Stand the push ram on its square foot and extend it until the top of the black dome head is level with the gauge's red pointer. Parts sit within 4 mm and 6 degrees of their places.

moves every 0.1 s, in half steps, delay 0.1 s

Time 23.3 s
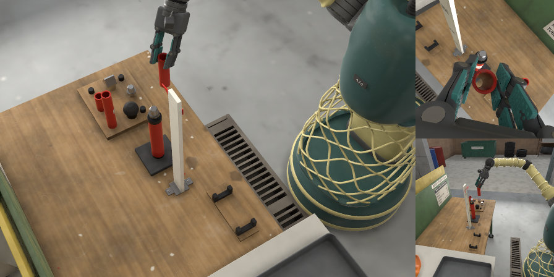C556 R471795519478584450409500541032e519770660

hold
hold
hold
R493496483
R483496463
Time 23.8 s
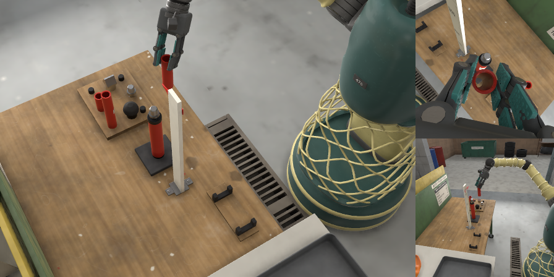C556 R472795518479584450408500539032e519769659

R473500444
R469502436
R471502442
R476506452
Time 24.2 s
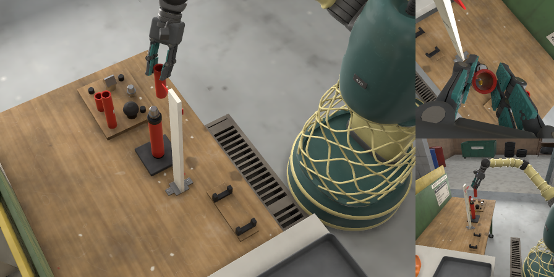C556 R466795507480584450408501539032e516767648

R485508469
R493512483
R500514494500498500500
R502518498
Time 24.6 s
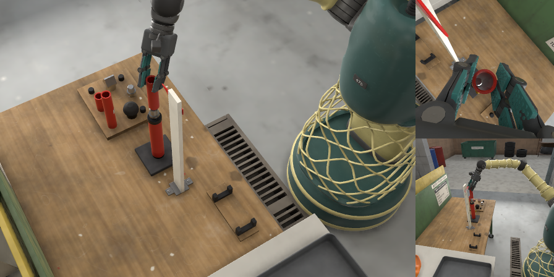C556 R462798500479584450408500539032e515767640

R502522500
R502524500
R502522500
R502518502
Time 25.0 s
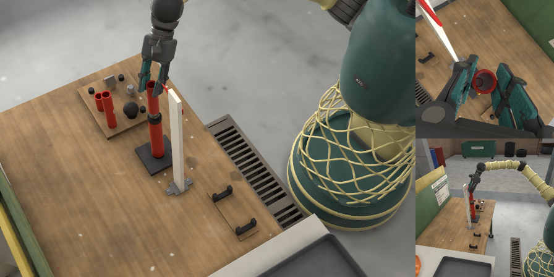C556 R462803499480584450408500538032e514769640

R502508502
R502500500
hold
hold
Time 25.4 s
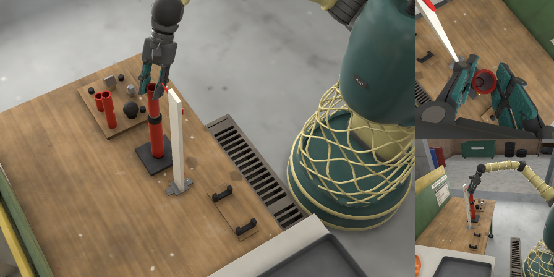C556 R462805500480584450408500538032e513770641

R502500500500500500518
R502498500
hold
hold
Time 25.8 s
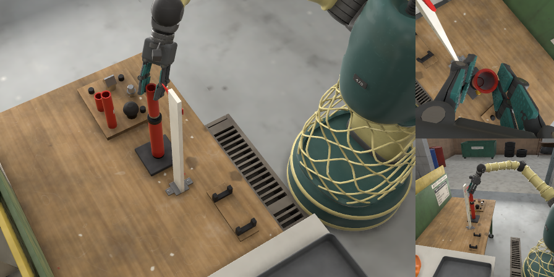C556 R462805500480584450408500538046e513770641

hold
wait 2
R507488515
R513476537
R511472563500506500500
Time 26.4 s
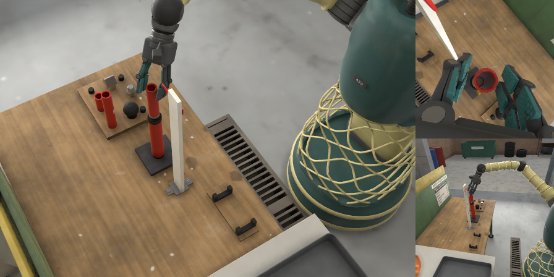C556 R463804501480584450408500538050e514770642

R503478582500514500496
R485496590500524500500
R471514591502532500496
R466534579502534498500e509518555
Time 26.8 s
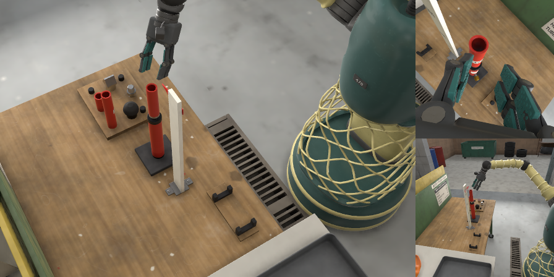C556 R463800517474584452412500548046e517770657

R466548569502534498500
R467560563502536500500
R471566557502536500500
R474572550502536500500
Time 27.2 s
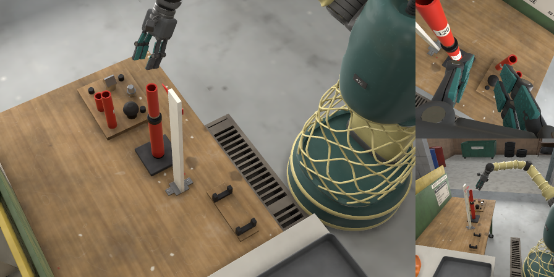C556 R455810533464584460427501569045e519774668

R476578548500536500500
R478580546500536500500
R478582544502536500500
R479582540502536500500
